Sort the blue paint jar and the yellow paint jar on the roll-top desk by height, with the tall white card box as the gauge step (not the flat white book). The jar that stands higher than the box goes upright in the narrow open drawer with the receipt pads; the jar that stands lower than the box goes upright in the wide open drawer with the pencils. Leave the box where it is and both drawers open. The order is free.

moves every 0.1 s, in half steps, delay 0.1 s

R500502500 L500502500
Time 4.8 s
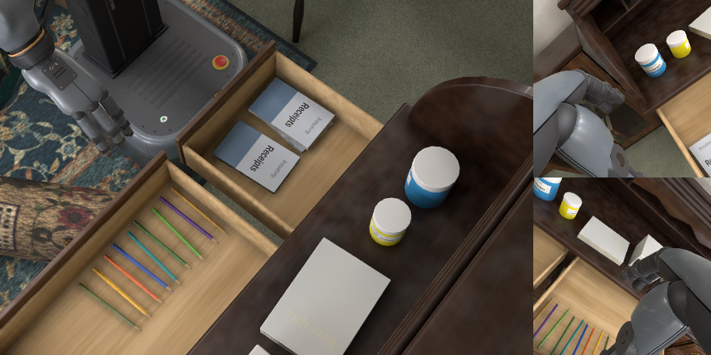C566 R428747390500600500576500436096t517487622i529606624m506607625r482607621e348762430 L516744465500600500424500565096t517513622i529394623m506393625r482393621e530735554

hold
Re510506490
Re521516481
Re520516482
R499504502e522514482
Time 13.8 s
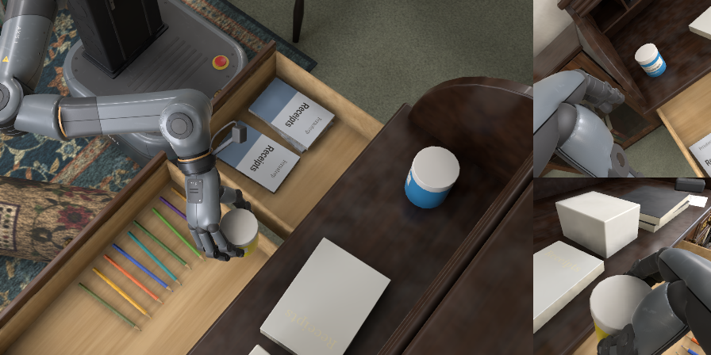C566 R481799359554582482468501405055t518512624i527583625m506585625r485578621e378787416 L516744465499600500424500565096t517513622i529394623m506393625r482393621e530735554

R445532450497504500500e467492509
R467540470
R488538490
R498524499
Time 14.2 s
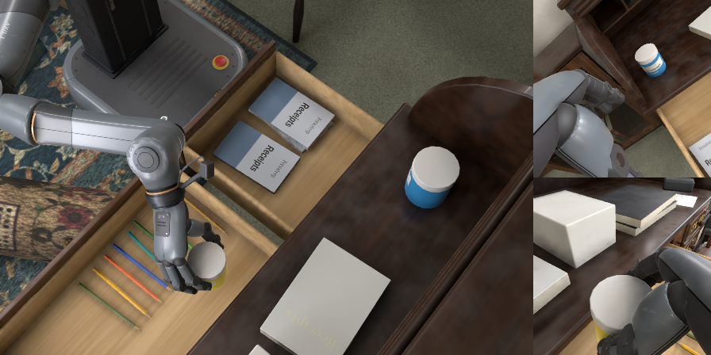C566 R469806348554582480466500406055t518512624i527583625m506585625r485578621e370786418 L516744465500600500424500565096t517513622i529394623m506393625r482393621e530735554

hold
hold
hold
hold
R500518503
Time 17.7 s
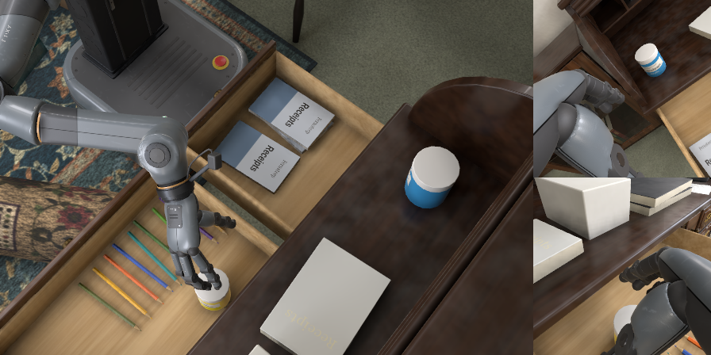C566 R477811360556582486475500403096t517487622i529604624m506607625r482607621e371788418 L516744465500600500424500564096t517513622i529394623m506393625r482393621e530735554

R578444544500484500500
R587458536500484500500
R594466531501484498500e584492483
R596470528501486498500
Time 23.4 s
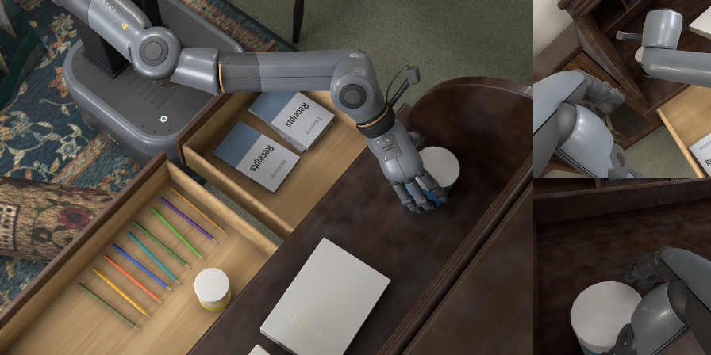C566 R567797389556582511518500402096t517487622i529604624m506607625r482607621e451778437 L516744465500600500424500564096t517513622i529394623m506393625r482393621e530735554

R509520502i500502499
hold
R502504501i500502499
hold
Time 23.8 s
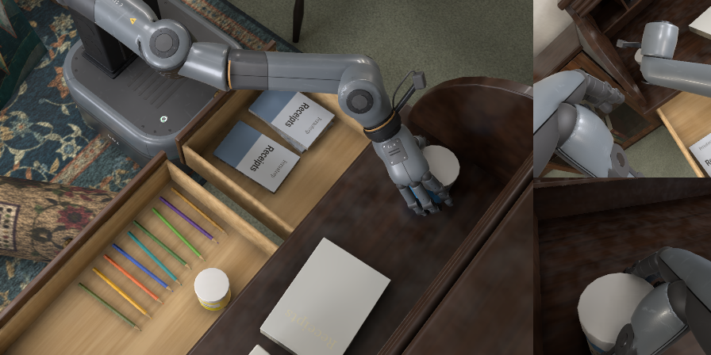C566 R569800389557582510517500402096t517487622i529604624m506607625r482607621e452778439 L515744465500600500424500565096t517513622i529394623m506393625r482393621e530735554

Ri500504499
Ri500505498
Rt500507502i500501500m500495500r500495500
Ri500499500
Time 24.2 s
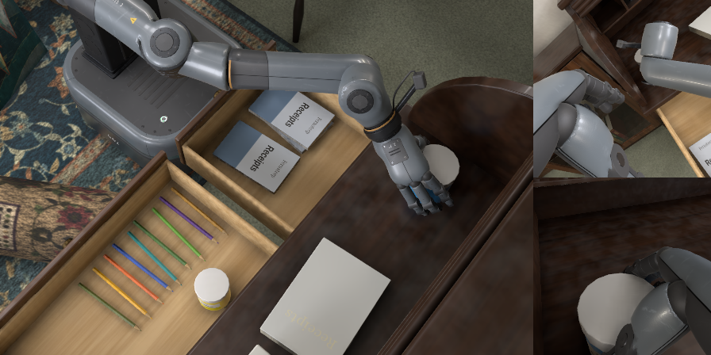C566 R569800389557582510518500402096t517487622i529607623m506607625r482607621e452778439 L516744465500600500424500565096t517513622i529394623m506393625r482393621e530735554

Rr500496500
Rm500496500r500496500
Rm500496500r500495500
Rm500496499
Rm500496499r500495500
Rm500495500r500495500
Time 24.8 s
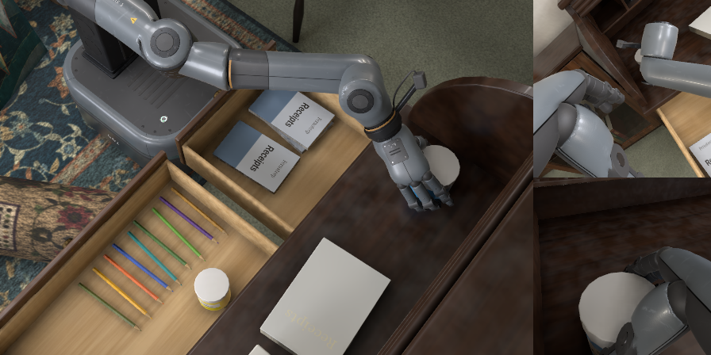C566 R569800389557582510518500402092t517493623i529605623m506598624r483598621e452778439 L516744465500600500424500564096t517513622i529394623m506393625r482393621e530735554

Rm500494500r500495500
Rm500494500r500495500
Rm500495500r500495500
Rt500507501i499492502m500499500r500499500
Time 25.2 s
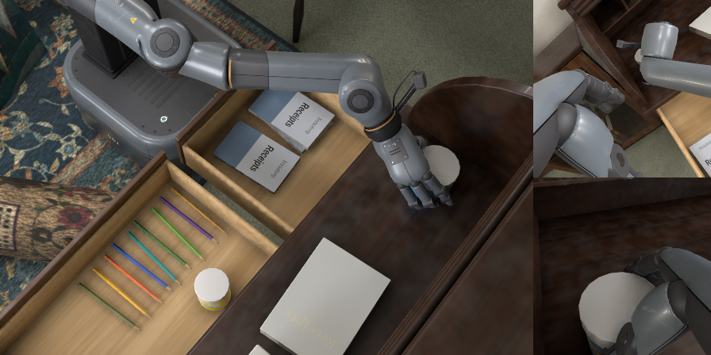C566 R569800389557582510518500402090t517492623i529605623m506592624r483591621e452778439 L516744465500600500424500564096t517513622i529394623m506393625r482393621e530735554

Rt501525503i499483504m500494500
Rt501541500i498475503m500489499
R499492502t502543497i498476502m500485499
R496474502t502540496i498478501m500482498
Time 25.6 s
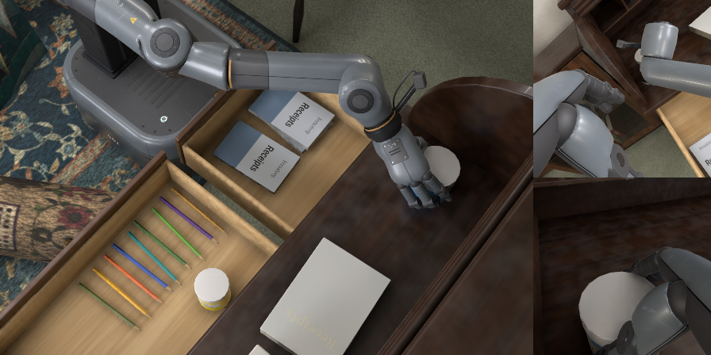C566 R569800389557582510517500402072t516504625i528593626m506592624r484590621e452778439 L516744465500600500424500565096t517513622i529394623m506393625r482393621e530735554

R480458509500504500500m500480498r500499500
R449456521500514500500t505538496
R419468526500524500500
R402484531498528499500
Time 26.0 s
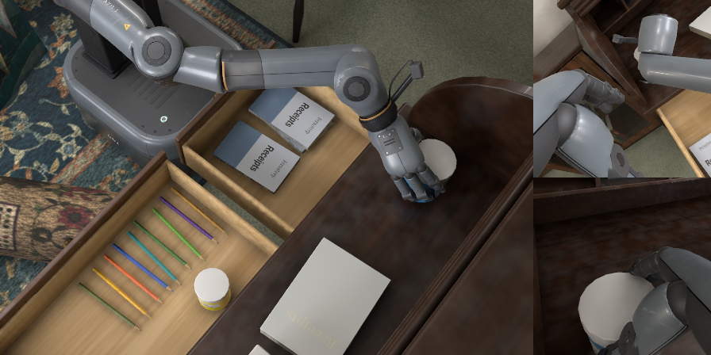C566 R562793392557582506510500400071t514505625i528593626m506593625r484590621e443781430 L516744465499600500424500565096t517513622i529394623m506393625r482393621e530735554

R397496534499528502500
R397502534500530503500
R397500534500530500500t507539496e445524476
R395500536500530500500e450520479
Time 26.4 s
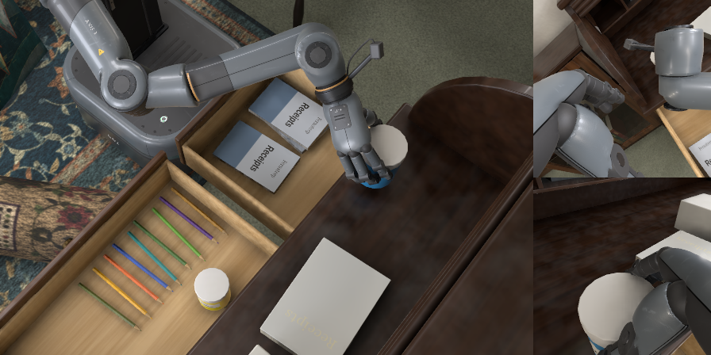C566 R539793398557582493487500401072t514503625i528592626m506592625r484590621e428790423 L516744465499600500424500565096t517513622i529394623m506393625r482393621e530735554

R402508531500528503500e455520486
R417526528500524503500e464524494
R442538520502518501500e473524498
R470542509502510501500e484516500
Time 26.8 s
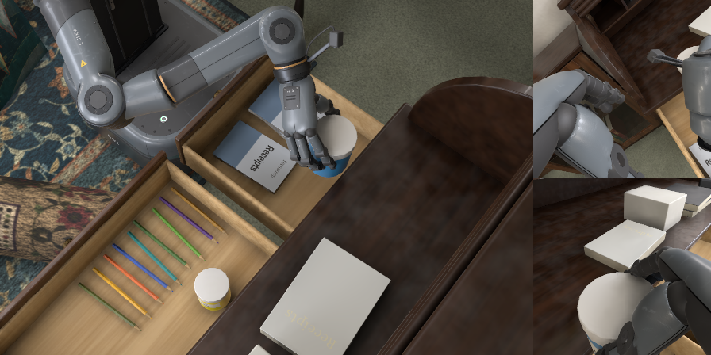C566 R520796404555582482469500405072t516503625i528592626m506592625r484590621e419797421 L516744465499600500424500565096t517513622i529394623m506393625r482393621e530735554

R489532504
hold
R499502502
R499498502
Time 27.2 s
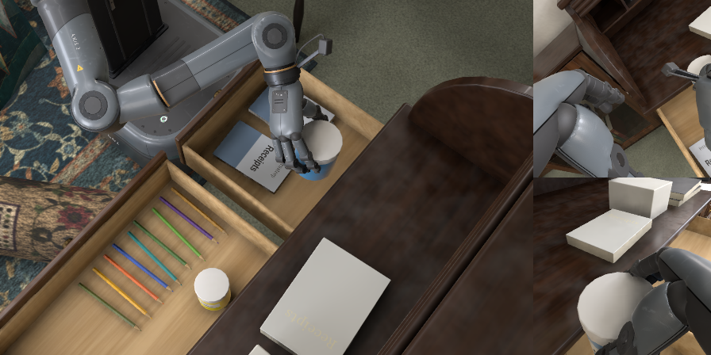C566 R518802404554582481466500406072t516503625i528592626m506592625r484590621e418799421 L516744465499600500424500564096t517513622i529394623m506393625r482393621e530735554

hold
hold
hold
R499496502
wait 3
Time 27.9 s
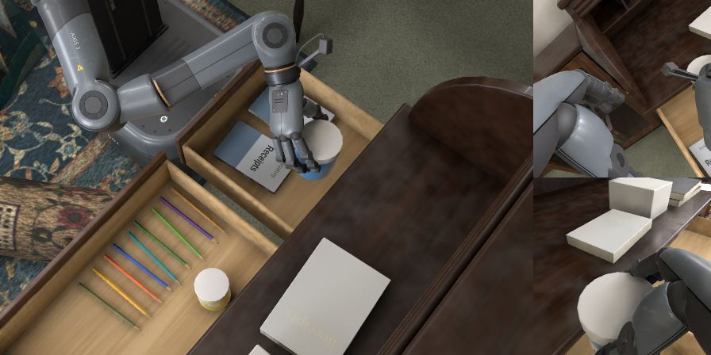C566 R518802404554582481466500406072t516503625i528592626m506592625r484590621e418798421 L516744465499600500424500565096t517513622i529394623m506393625r482393621e530735554

R497520500
R497542500
R498566499
R498584499e484524507
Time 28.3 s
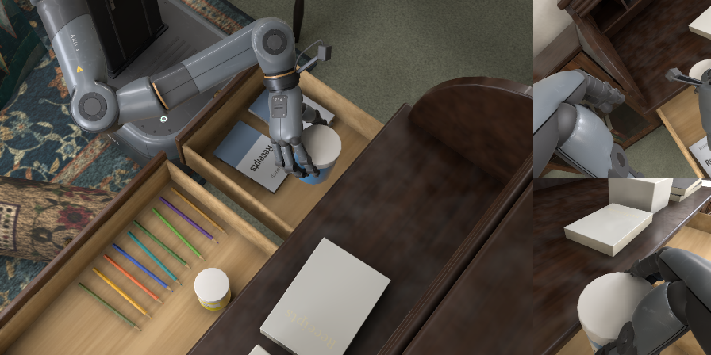C566 R518810404554582481466500406072t517503625i528592626m506592625r484590621e416802422 L516744465499600500424500565096t517513622i529394623m506393625r482393621e530735554

R497594500i499482500m499481497e481526508
R497594500e484526510
R497584500e490522510
R497568500e492516506
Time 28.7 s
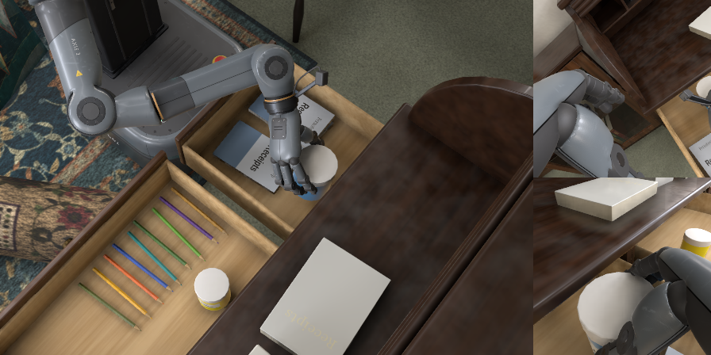C566 R517831404554582481466500406072t517503625i528591626m506592625r484590621e412809424 L516744465499600500424500565096t517513622i529394623m506393625r482393621e530735554

R499546502
R499530502
R499512502
R497508503499500502500
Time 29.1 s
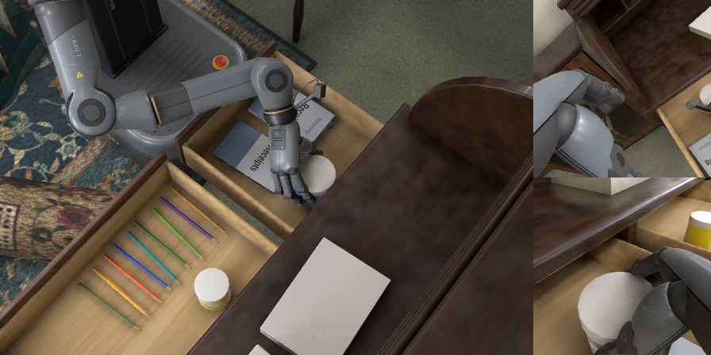C566 R517837404554582481466500406072t517503625i528592625m506592625r484590621e411811426 L516744465500600500424500565096t517513622i529394623m506393625r482393621e530735554

hold
hold
R501508498t502530498i499486501m499486498
Rt501510501i500495501m500495500
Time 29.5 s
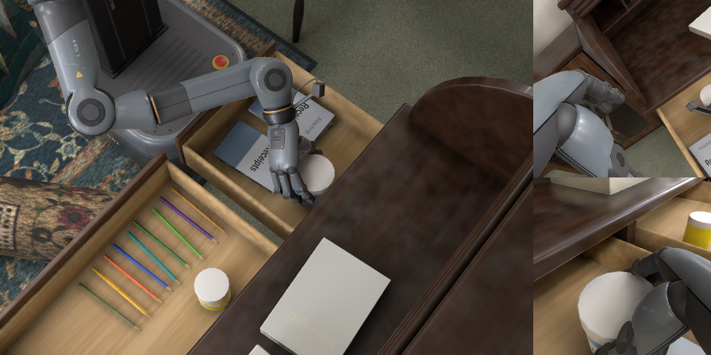C566 R517837404554582480466499406073t518503625i528592625m506592625r484590621e411811426 L515744465500600500424500565096t517513622i529394623m506393625r482393621e530735554

R500506500t500499500i500501500m500501500r500501500
R499504502t500499500m500501500r500502500
R498502499t500499500i500501500m500502500r500503500
R498500499t500499500i500502500m500502500r500503500
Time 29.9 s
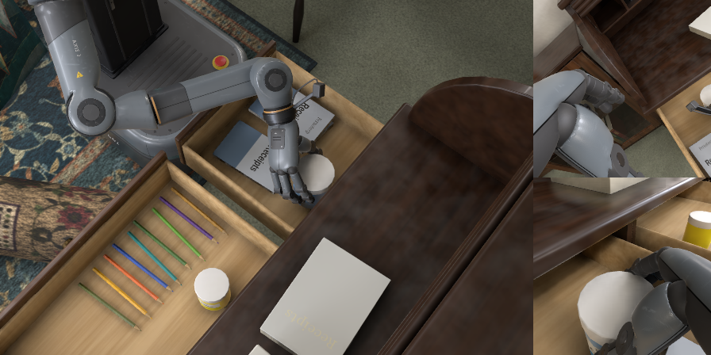C566 R517838404554582480466499406077t518500624i528594625m506594625r483591621e411811426 L516744465500600500424500564096t517513622i529394623m506393625r482393621e530735554

Rt500495500i500503501m500507500r499507500
R497496500t500488498i501511498m500512500r499511500
R496480502t500488497i501511497
R495462503i501508497r499507500
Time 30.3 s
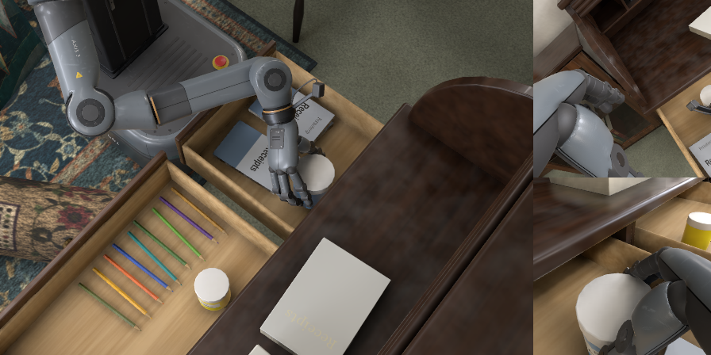C566 R516835404554582480466500406096t517489623i529605624m506605625r482602621e411811425 L516744465500600500424500565096t517513622i529394623m506393625r482393621e530735554

R491440505t500497499i500504498r500505500e500474484
R488422508500496500500i500499500
R485412511500490500500t500501500
R483412514500486500500
